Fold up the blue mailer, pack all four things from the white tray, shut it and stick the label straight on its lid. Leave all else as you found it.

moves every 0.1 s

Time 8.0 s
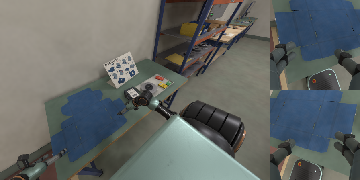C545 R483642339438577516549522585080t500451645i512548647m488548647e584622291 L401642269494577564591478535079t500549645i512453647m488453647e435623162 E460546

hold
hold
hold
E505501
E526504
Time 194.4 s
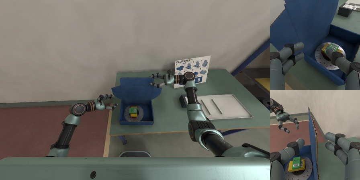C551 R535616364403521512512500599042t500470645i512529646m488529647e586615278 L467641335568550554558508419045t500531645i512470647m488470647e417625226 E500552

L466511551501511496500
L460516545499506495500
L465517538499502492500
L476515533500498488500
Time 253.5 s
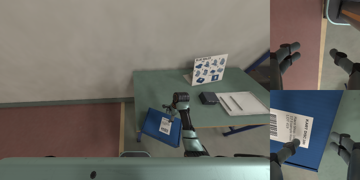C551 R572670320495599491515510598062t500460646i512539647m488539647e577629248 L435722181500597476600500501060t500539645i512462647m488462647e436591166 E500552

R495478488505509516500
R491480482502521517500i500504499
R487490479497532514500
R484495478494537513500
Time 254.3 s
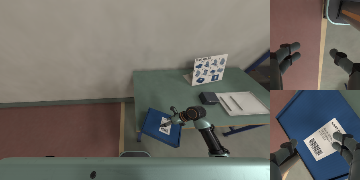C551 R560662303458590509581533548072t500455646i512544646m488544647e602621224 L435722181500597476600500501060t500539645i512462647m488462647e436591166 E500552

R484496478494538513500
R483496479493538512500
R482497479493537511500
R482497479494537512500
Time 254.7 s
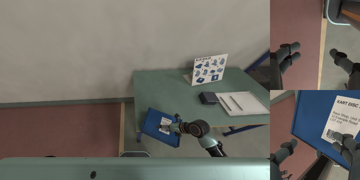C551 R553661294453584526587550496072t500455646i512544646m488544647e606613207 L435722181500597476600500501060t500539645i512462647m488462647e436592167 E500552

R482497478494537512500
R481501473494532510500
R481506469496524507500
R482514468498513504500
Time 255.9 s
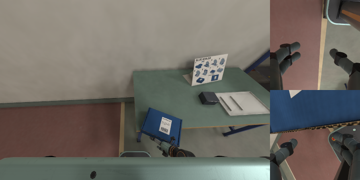C551 R543684277456580541568559457072t500455646i512544646m488544647e572607180 L435722181500597476600500501060t500539645i512462647m488462647e436592167 E500552

hold
R500500502
R502501507
R504502511
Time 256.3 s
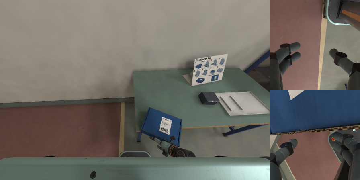C551 R543685279456580540568559457072t500455646i512544646m488544647e572608181 L435722181500597476600500501060t500539645i512462647m488462647e436592167 E500552

R506502512500499500500
R508501512500497500500
R511500514500495500500
R514500518500494500500
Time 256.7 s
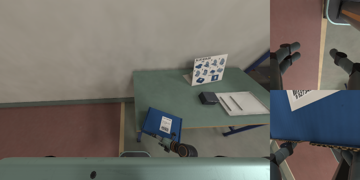C551 R547685284454580538571559460072t500454646i512543646m488544647e579611187 L435723181500597476600500501060t500539645i512462647m488462647e436592167 E500552

R516500521500493500500t500501500
R517500523500492500500
R516500523500491500500
R515500523500491500500i500501501
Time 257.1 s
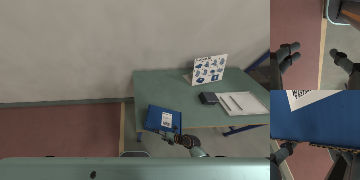C551 R552685291450580532574559468072t500455646i512543646m488544647e591615197 L435722181500597476600500501060t500539645i512462647m488462647e436592167 E500552

R514500524501491500500
R513500524501491500500
R512500524500491500500
R512500526500491500500
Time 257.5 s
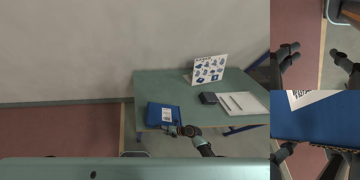C551 R558685301446580524578559478072t500455646i512543647m488544647e598618209 L435722181500597476600500501060t500539645i512462647m488462647e436592167 E500552

R512500526501491500500i500502500
R511500525501491500500
R509499524501492500500
R507500522501493500500
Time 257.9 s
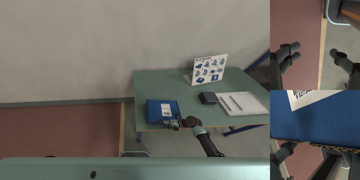C551 R562685309443580518580559488072t500455646i512544647m488544647e600621221 L435722181500597476600500501060t500539645i512462647m488462647e436592167 E500552

R505500519501494500500
R504500516501495500500
R502500510500496500500i500501500
Rt500500499
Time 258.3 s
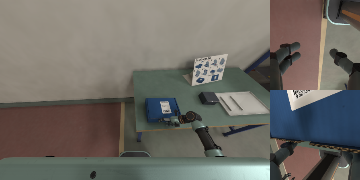C551 R564685314442580514580559493072t500455646i512544647m488544647e600622228 L435722181500597476600500501060t500539645i512462647m488462647e436592167 E500552

hold
R499500502501500500500
Rt500500501
Rt500501501i500501500
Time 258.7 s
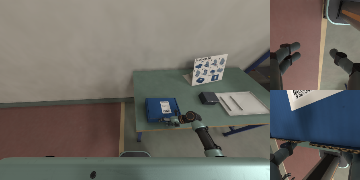C551 R564685314442580515580559493072t500455645i512544647m488544647e600623228 L435722181500597476600500501060t500539645i512462647m488462647e436592167 E500552

R499495497t500505501i500495500m500496500
R499488488t500505500
R501475485t500504500
R502462489t500505499i500497499m500497499
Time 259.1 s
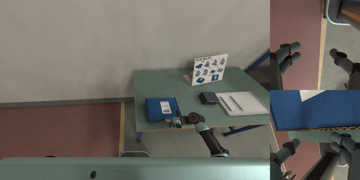C551 R564680310443580515581559493064t500460646i512540647m488541647e605619223 L435722181500597476600500501060t500539645i512462647m488462647e436592166 E500552

R503457496501496499500t500514498i500490499m500490499
R503461501502491497500t500504500i500497500m500497500
R503472507503482494500t500497500i500501500m500500501
R502489512505472491500i500504501m500503500
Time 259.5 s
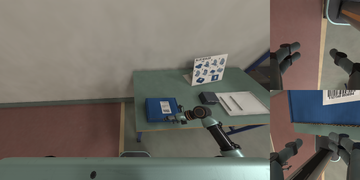C551 R566664311446584508584553512055t500464645i512536646m488537647e614614227 L435722181500597476600500501060t500539645i512462647m488462647e436592167 E500552

R501499515507466490500
R500501515507465489500
R500501514507465488500
R500501514507465488500
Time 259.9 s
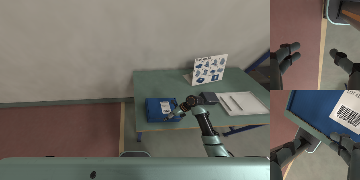C551 R567664315458591494575538554060t500461645i512538647m488538647e599623241 L435722181500597476600500501060t500539645i512462647m488462647e436591166 E500552

R501501513507466488500
R501501513507466488500
R500503510507466489500
R499506507508465488500
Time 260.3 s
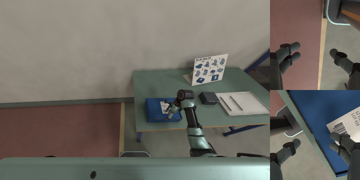C551 R568666321481598488538518591060t500461645i512538647m488538646e584627251 L435722181500597476600500501060t500539645i512462647m488462647e436591166 E500552

R499508503508465488500
R499509502508465488500
R499509500506475491500
R500510499503488495500
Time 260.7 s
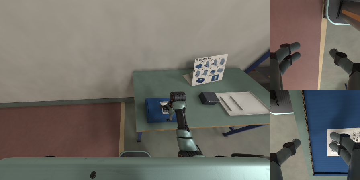C551 R568670322500600494498506600060t500461645i512538647m488538646e571630249 L435722181500597476600500501060t500539645i512462647m488462647e436592166 E500552

R501509498
R501507500
R500504505
R500502512
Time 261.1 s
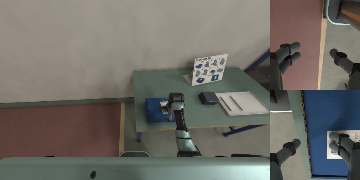C551 R568672323500600494497506600058t500461645i512536646m488537646e569630248 L435722181500597476600500501060t500539645i512462647m488462647e436592167 E500552

R500502517i500502500
R500502520i500503500
R500502520i500504501m500502501
R500502519i500505501
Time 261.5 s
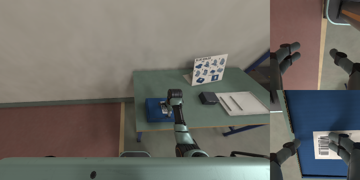C551 R568672331500600495497505600057t500461645i512535646m488535646e569628256 L435722181500597476600500501060t500539645i512462647m488462647e436592167 E500552

R500502519i500506501m500504501
R500502520m500505501
R500502520i500507501
R500503520499500501500i500507501m500506501
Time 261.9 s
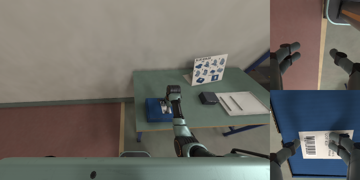C551 R567672339500600495497505600058t500461645i512536646m488536646e568626263 L435722181500597476600500501060t500539645i512462647m488462647e436592167 E500552

R500503519i500507501m500506501
R500503519m500507501
R502500512
R504495499i500507501m500507501
